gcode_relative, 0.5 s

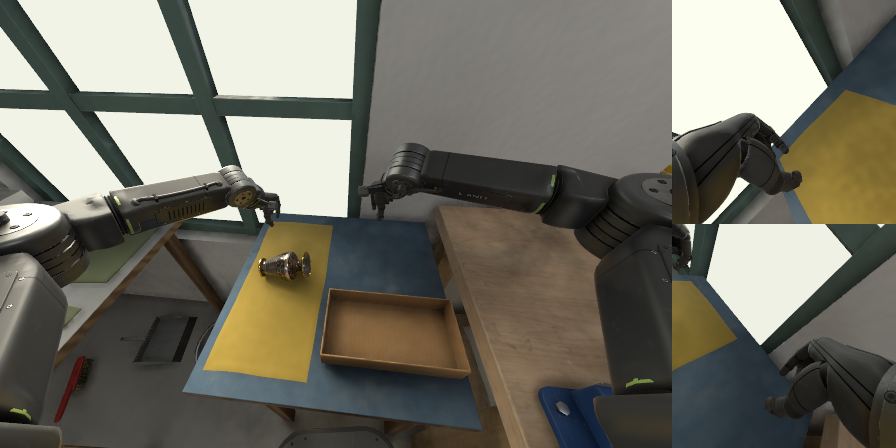R 583 -126 164, -1 -1 -100, 100 8 -1, 20, tips 13 16 105, 13 61 105, 5 37 63, -9 34 56, -18 33 50. L 646 164 90, -1 0 -100, -97 26 0, 16, tips 13 -19 104, 13 -57 104, 5 -37 61, -8 -34 55, -18 -33 50. Base. Camera 137 -3 543, 73 -3 -69, -4 -100 0

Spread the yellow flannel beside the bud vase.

T1 G91 G1 X45.4 Y87.7 Z-50.6 A-0.1 B0.2 C1.7 S20.4
T1 M100 (thumb) -0.5 -8.6 1.6
T1 M100 (index) -1.4 10.0 2.5
T1 M100 (middle) 0.0 0.0 1.2
T1 M100 (ring) 0.1 -0.3 1.2
T2 G91 G1 X33.8 Y14.6 Z-25.6 A0.0 B0.4 C-2.5 S21.1
T2 M100 (thumb) 0.1 3.4 1.0
T2 M100 (index) -0.8 -4.5 1.1
T2 M100 (middle) 0.0 0.0 1.8
T2 M100 (ring) 0.0 -1.0 1.0
